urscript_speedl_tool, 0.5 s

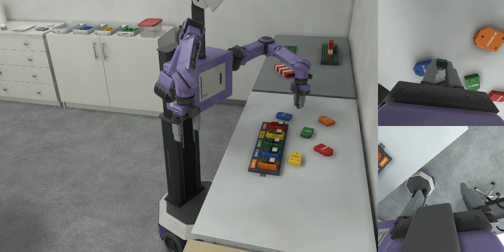R -41 709 1240, 0 100 0, -67 0 -74, 94. L 546 914 1851, 1 100 0, 55 0 -84, 25. Base. Camera 1778, -2 48 88, 100 5 0

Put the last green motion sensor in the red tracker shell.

speedl(in_tool([0.000, 0.000, 0.000, 0.00, 0.00, 0.00]), a=5) # right
rq_move(0) # right
speedl(in_tool([-0.277, 0.064, 0.004, -0.01, 0.00, 1.30]), a=5) # left
rq_move(255) # left
set_base([0.000, 0.000, 0.000])
